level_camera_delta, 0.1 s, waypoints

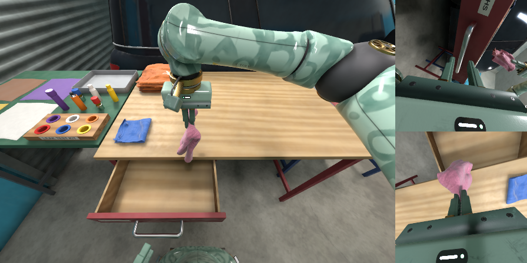R -24 275 273, 1 100 0, -100 1 0, 4. L -146 517 -11, 34 29 90, 1 -95 31, 30. Base. Head 0 49. Camera 1252, 0 75 66, 100 0 0

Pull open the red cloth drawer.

R500500500500500500497 L500487500501500500500 B500500500 E500499
